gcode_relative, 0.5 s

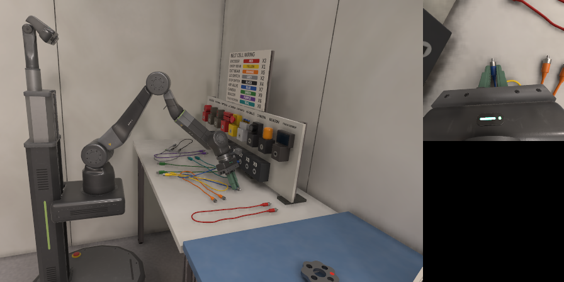R 635 -301 836, 29 -41 -87, -82 -58 0, 12. Base. Camera 106 -1295 1328, 36 90 -25, 93 -35 7

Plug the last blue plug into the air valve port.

G91 G1 X-22.6 Y39.3 Z82.1 A-0.1 B0.1 C10.8 S0.0
